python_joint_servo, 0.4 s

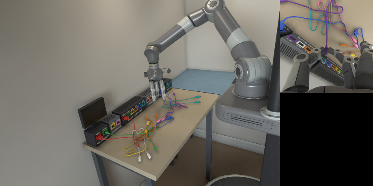R joints 45 48 60 104 -68 69 -117, 600 -6 117, 0 0 -100, -70 72 0, 5, tips 0 -15 175, 30 110 169, 0 13 177, -30 110 168. Torso joints 746. Base. Camera -143 940 653, 63 -67 -40, -76 -64 -13
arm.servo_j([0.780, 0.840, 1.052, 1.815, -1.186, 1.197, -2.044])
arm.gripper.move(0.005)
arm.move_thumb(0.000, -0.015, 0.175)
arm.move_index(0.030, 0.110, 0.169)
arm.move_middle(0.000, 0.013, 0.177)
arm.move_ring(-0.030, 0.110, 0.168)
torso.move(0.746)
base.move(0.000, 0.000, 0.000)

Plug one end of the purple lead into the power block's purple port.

arm.servo_j([0.874, 0.864, 1.018, 1.728, -1.065, 1.230, -1.922])
arm.gripper.move(0.000)
arm.move_thumb(0.000, 0.008, 0.163)
arm.move_index(0.030, 0.099, 0.175)
arm.move_middle(0.000, -0.024, 0.155)
arm.move_ring(-0.030, 0.099, 0.175)
